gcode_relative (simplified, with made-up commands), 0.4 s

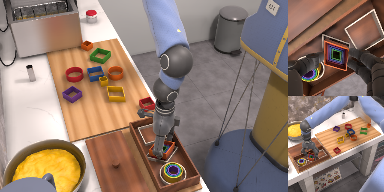R 731 127 68, -2 -4 -100, -70 -71 4, 53, tips 0 -38 176, 15 38 178, -15 38 178. Base. Camera 1139 753 958, -35 -66 -67, -88 47 0

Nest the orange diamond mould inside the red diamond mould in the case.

G91 G1 X0.2 Y0.5 Z-10.7 A0.2 B-0.5 C0.0 S38.5
